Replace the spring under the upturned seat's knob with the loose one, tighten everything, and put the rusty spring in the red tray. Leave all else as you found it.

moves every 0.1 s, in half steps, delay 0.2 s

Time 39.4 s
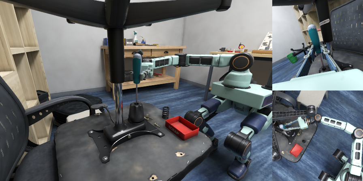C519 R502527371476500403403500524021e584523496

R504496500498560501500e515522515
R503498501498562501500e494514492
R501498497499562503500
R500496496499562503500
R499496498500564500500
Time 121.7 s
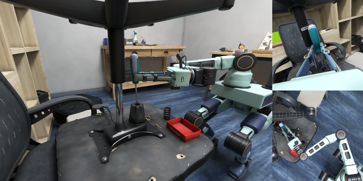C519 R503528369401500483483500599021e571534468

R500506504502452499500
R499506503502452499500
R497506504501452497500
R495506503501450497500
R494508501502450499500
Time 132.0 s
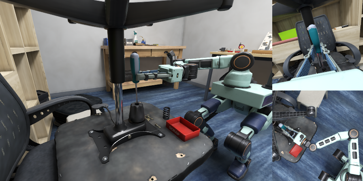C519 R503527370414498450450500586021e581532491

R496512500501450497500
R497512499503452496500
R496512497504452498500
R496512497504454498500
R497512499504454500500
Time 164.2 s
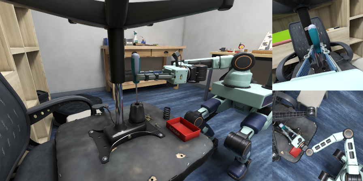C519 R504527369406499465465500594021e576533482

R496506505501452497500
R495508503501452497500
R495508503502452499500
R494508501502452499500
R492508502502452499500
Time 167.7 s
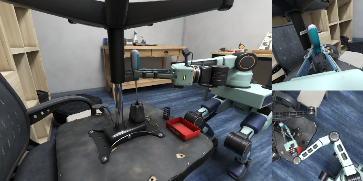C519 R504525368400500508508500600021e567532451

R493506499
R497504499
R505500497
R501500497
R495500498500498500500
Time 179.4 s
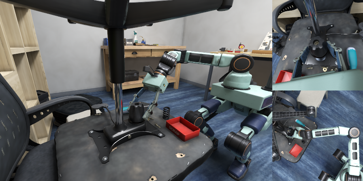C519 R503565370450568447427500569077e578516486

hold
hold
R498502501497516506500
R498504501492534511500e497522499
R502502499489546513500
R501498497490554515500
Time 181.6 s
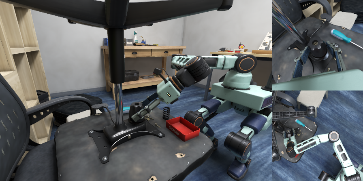C519 R503566369427568511516500599072e566522448

R500502500500500500490
R500502500500498500490
R498502501502484499500
R499502503502468499500
R501502502500456500500
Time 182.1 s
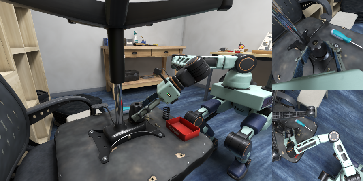C519 R503565369427568511515500599067e566522449

R501502497499450498500e514510587
R501502493499442498500
R502502490499434498500
R502504487499430498500
R502504487500430500500e532514578
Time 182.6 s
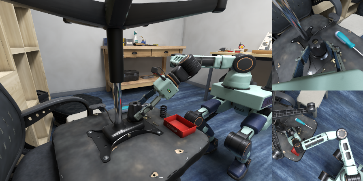C519 R503565372428568488482499598066e569522467

R501506488500428500500e531518563
R497506490500432500500e522516542
R494506492498432501500e514516527
R492506493498434501500e505530504
R492504493499436503500e494540485
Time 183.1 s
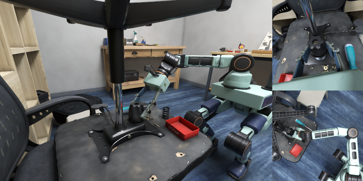C519 R503565371449569449429500571066e577524486

R492504493499438503500e483538464
R494504489499442503500e478536450
R495504487499446503500
R499504485499450503500
R499502485499458503500
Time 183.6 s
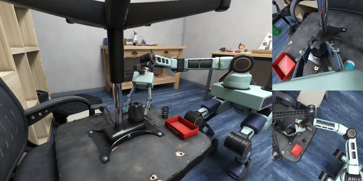C519 R501565372483569430403501524066e576532482

R501502484499474503500
R501502486498488501511
hold
R500504491499494503500
hold
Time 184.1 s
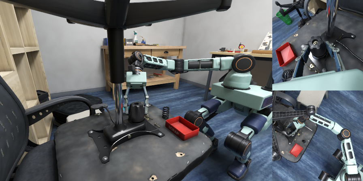C519 R501565371502569427400501499068e571532472

R500500500498500501500
R501500502496516500500
R502502504494534501500
R504502503492546502500
R504500500489552501500
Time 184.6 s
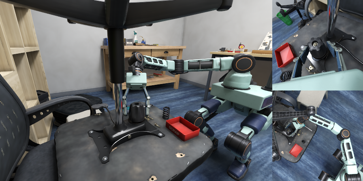C519 R501566370499567426400500501077e572534473

R504500500490556503500e532488560
R504502500492556502500e521484539
R508502498494558501500e510508515
R506500499496560502500e498520492
R501496497498564501500e481504469
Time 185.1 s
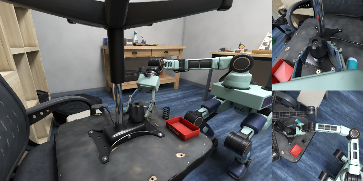C519 R502566370461562431413499549077e580532490

R500498496499568498500
R498496496501570497500
R498498496503570496500
R499498498503566494500
R499498498503560492500e468488388
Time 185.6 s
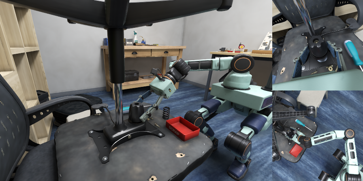C519 R503566369429561465456500590077e574534479

R499498498502554490500
R499500498500548491500
R500500500501534493500
R502500499501516497500
R500500500
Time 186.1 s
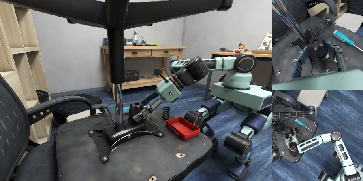C519 R503566369426567506508501600077e566530452

hold
hold
hold
R498500501
R497500504500500500460
R499498503500500500460
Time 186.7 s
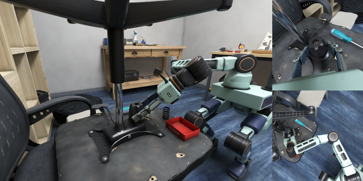C519 R504566369427568511515500599077e566530448

R500498500500500500460
R500500500500500500490
R500500500500500500490
R500500500500500500490
R500500500500498500500
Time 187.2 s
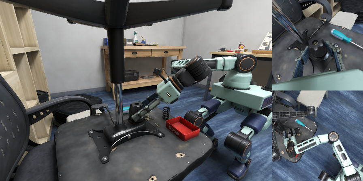C519 R503566369427568511515500599067e566530448

R500500500502486499500
R501500502502470499500
R501500502500456500500e512512578
R502500499500448500500
R503500496502442499500
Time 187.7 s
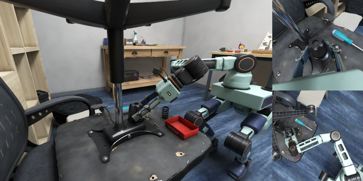C519 R503566370427568503503500600066e566530453

R503502494501436497500e528512592
R504502491501432497500
R503504492502432499500
R501504493500430500500e529512559
R497504495500432500500
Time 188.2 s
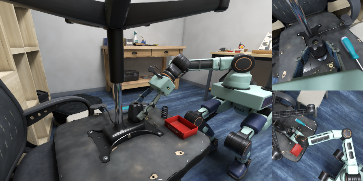C519 R503565371436569466453500588066e573532476

R495504496500434500500e516512526
R494504497500434500500
R494504497500436500500e492520481
R494504494500438500500
R497504490500444500500
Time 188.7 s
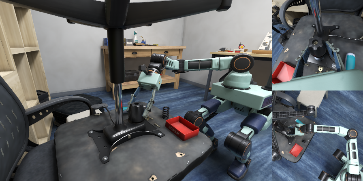C519 R502565371466569436412500547066e578534486

R498504488498448501500
R500502487498450501500
R500502487498458501500
R502502487498474501500
R502502487498488501511
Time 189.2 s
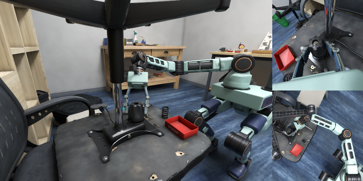C519 R501565372498569427400500503066e573536475

hold
hold
hold
R501500502500502500500
R501502502500516500500
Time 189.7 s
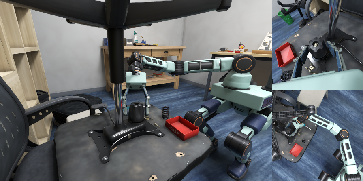C519 R501565370503568427400500496077e571535469

R501502502498534501500e522520550
R503502501497546499500
R504500500497552499500
R504500500498558501500
R506500499496564502500e519484540
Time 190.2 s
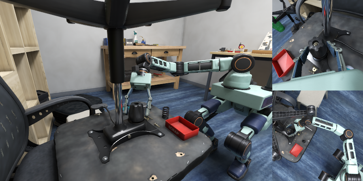C519 R501566370483568428403500523077e575538478

R506500499496566502500e507496514
R505500497497566499500
R503498496499568498500e478492462
R500498496500570500500
R498498496500570500500e462492416
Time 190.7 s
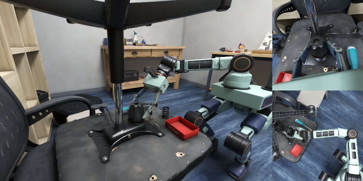C519 R503566370444567450433500575077e578534486

R499496498500568500500
R501498497499564498500
R499500498501558497500
R501500497501552497500
R501500497501544497500e490500421
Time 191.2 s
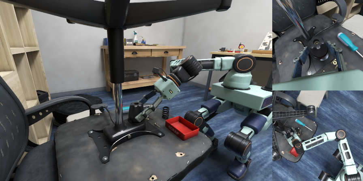C519 R503565369426567492489500599077e569531464

R499500498499526498500
R500502500500510500500
hold
hold
R496500502
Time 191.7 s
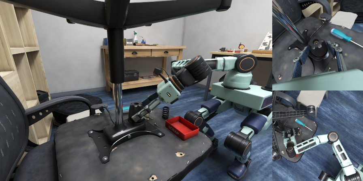C519 R504566369428568512516500599077e566530447

R496500505500498500460
R497500504500500500460
R498500501500500500460
R500500500500500500460
R500500500500500500490
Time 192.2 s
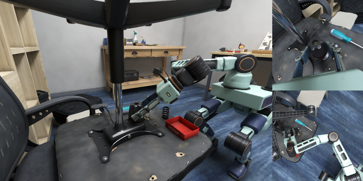C519 R503566369427568511516500599068e566530448

R500500500500500500490
R500500500500498500490
R500500500500484500500
R501500502502470499500
R503500501502454499500
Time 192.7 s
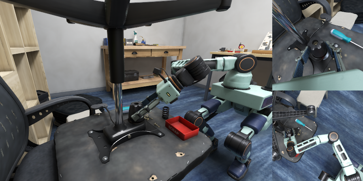C519 R503566369427568511515500599067e566530448

R504500498502446499500
R504500495502440499500
R504502495502438499500e527514585
R504502495502434499500
R504504495502432499500
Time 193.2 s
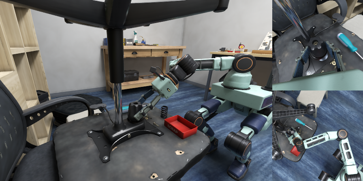C519 R502565371429568481475500597067e570531467

R503504496503432501500e528510558
R501504497503432501500
R498504501503434501500e511504521
R496504502503438501500
R496504500501440502500e492518481
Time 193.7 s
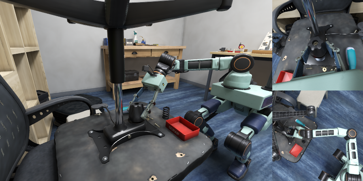C519 R502565370453568444424501565067e577534485

R495504498501440502500
R497504495501442502500
R499504494501446502500
R500504491501452502500
R502502490499458503500
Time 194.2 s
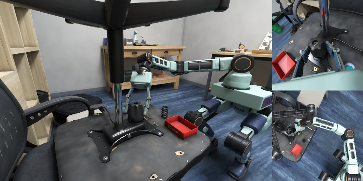C519 R501565372487569428402501519067e575536480

R503502489499474503500
R503502489499488503510
hold
hold
hold
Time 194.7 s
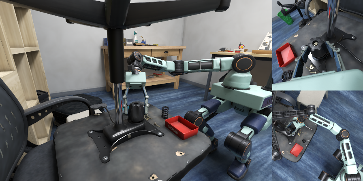C519 R501565370503568427400500496072e571535470

R501502502500502500500
R501502502500518500500
R502502504500534500500e523520551
R504502503500546500500
R504500500498554501500
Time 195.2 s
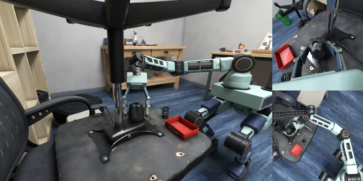C519 R501566370497568427400500504077e572535472

R504498500498558501500
R506500499497562499500e517482536
R505502497497566499500e506494511
R505500497498570501500
R503498496500570500500e478488462
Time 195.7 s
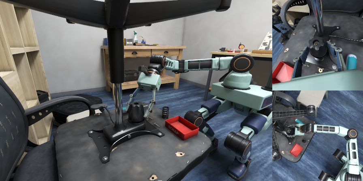C519 R502566370459568439417500555077e578534486

R501498497500570500500
R498498496497570499500e464492419
R498496496498568501500
R499498498500564500500
R499498498501558497500
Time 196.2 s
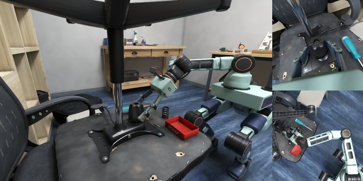C519 R503566369430567475467501595077e572532474

R499500498501552497500e483492407
R501500497502542499500
R502500499500524500500
R500500500500508500500
R498500501500502500500
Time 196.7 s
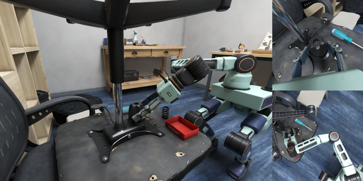C519 R503565368427568510514500599077e566529450

R500502500
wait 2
R500500500
R498500501
R497500504
R496500505500500500460
R499500503500500500460
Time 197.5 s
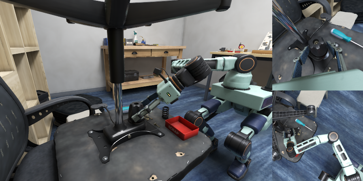C519 R503566369428568511515500599077e566529448

R500500500500500500460
R500500500500500500460
R500500500500500500490
R500500500500500500490
R500500500500490500490
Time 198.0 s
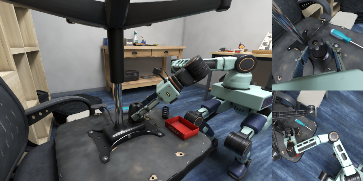C519 R503566369428568511515500599066e566529448

R501500502502474499500
R501500502502458499500e511508576
R502500499502446499500
R505500497502438499500
R505502497502434499500e529516593
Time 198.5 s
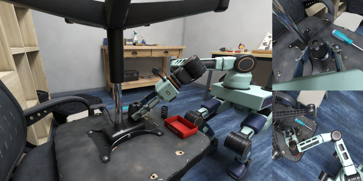C519 R502565370427568501502500600066e567529456

R504502495504430498500
R503504496504428498500
R502504499503426501500e530508561
R500504500503428501500
R496504502503432501500e512510519
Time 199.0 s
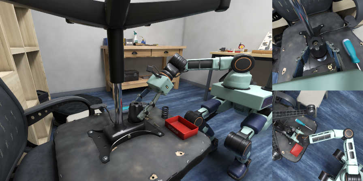C519 R502565371439568460446501584066e575532480

R496504500503434501500
R496504500503436501500e487520471
R496504497501440502500
R499502494501446502500
R501502493501450502500
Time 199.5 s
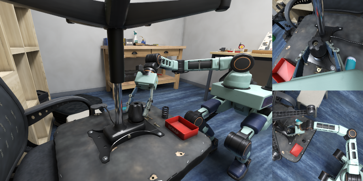C519 R501565371474568432407501537066e577535484

R502502490501462502500
hold
R503502492501492502511
hold
hold
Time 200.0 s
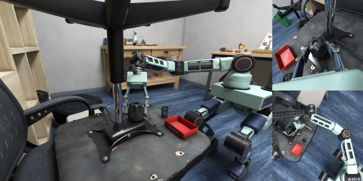C519 R501565372498568427400501504066e572535473

hold
R501502502500508500500
R503502501498524501500
R503502501496540502500
R503502501496548502500e528506558
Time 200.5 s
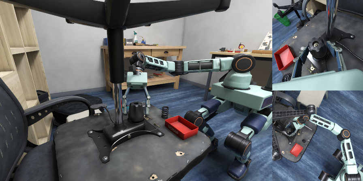C519 R501565370497568427400500504077e572536473

R504500500498554501500
R504500500497560499500e515474537
R506500499496562500500e509476520
R505500497498562501500
R503498496498566501500e482486471
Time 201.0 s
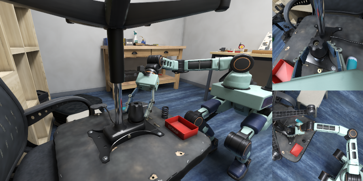C519 R502566371463567435413499549077e578534487

R501500497497568499500
R501498497499570498500e463498422
R501496497502566499500
R500498496501564497500
R499498498501560497500
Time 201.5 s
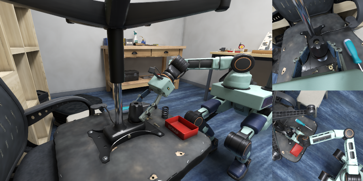C519 R503566370432566467457500590077e573531477

R499500498501554497500
R499500498501546497500
R501500497499534498500e492500434
R502498499500516500500
hold
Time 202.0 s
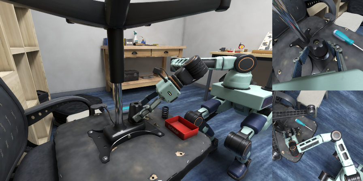C519 R503565369427568506508500600077e566527452

R498500501
hold
hold
R499500503
R496500505500500500460
